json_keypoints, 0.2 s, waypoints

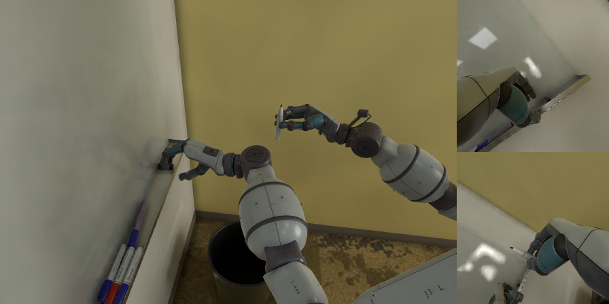R 760 185 836, 41 91 0, 91 -41 0, 11, tips 22 42 153, 31 72 155, 6 74 155. L 852 512 751, 51 48 -71, -58 -42 -70, 37, tips 21 -29 154, 30 -86 155, 6 -87 155. Camera 180 822 1427, 61 -46 -64, -60 -80 0
{"right": {"points": [711.1, 75.2, 836.5, 746.0, 191.0, 836.1, 774.0, 178.5, 836.1], "thumb": [21.8, 41.7, 152.9], "index": [30.6, 71.8, 154.6], "middle": [5.9, 73.5, 154.6]}, "left": {"points": [791.5, 454.3, 837.1, 835.9, 500.1, 731.6, 869.0, 523.9, 771.1], "thumb": [21.1, -29.2, 153.6], "index": [29.7, -86.0, 154.6], "middle": [6.4, -86.7, 154.9]}}

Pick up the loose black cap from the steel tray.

{"right": {"points": [711.1, 75.3, 836.7, 750.8, 189.0, 836.2, 769.1, 180.8, 836.2], "thumb": [24.1, 66.7, 143.9], "index": [29.2, 54.9, 148.0], "middle": [6.0, 65.5, 150.9]}, "left": {"points": [799.4, 461.4, 854.1, 839.7, 501.1, 744.5, 879.5, 519.3, 780.3], "thumb": [21.1, -29.2, 153.1], "index": [29.6, -85.7, 154.5], "middle": [6.4, -86.9, 155.0]}}
